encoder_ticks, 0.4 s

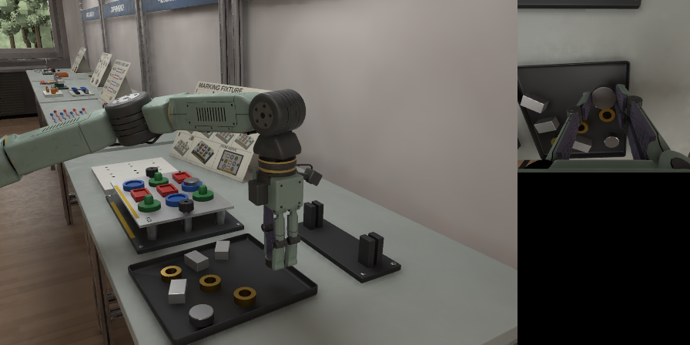R joints 21 106 92 59 75 96 -70, 630 -504 937, 0 0 -100, -18 -98 0, 38. Torso joints 614. Base. Camera 179 -1015 1305, 59 74 -31, 78 -63 0
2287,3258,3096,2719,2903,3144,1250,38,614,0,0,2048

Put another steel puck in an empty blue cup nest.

2151,3311,3040,2865,2855,3172,1223,28,614,0,0,2048
